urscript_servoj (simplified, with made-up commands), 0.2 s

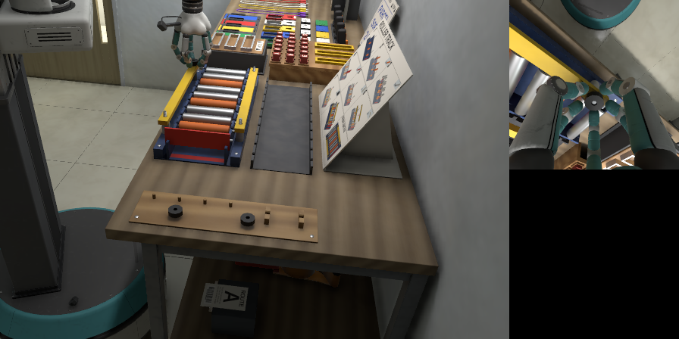R joints -15 26 129 0 25 -40, 442 104 894, 0 0 -100, 58 82 0, 37, tips 0 -27 146, 25 -8 146, 16 21 146, -16 21 147, -25 -8 146. Torso joints 728. Base. Camera 221 -1242 1425, 26 78 -56, 96 -27 6
servoj([-0.2650, 0.4498, 2.2575, -0.0016, 0.4306, -0.6904])
rq_move(195)
set_thumb([0.000, -0.027, 0.146])
set_index([0.025, -0.008, 0.146])
set_middle([0.016, 0.021, 0.146])
set_ring([-0.016, 0.021, 0.147])
set_little([-0.025, -0.008, 0.146])
set_torso([0.728])
set_base([0.000, 0.000, 0.0000])

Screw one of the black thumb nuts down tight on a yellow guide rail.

servoj([-0.2657, 0.4506, 2.2562, -0.0035, 0.4318, -0.6966])
rq_move(197)
set_thumb([0.000, -0.026, 0.146])
set_index([0.024, -0.008, 0.146])
set_middle([0.015, 0.020, 0.146])
set_ring([-0.015, 0.020, 0.147])
set_little([-0.023, -0.008, 0.146])
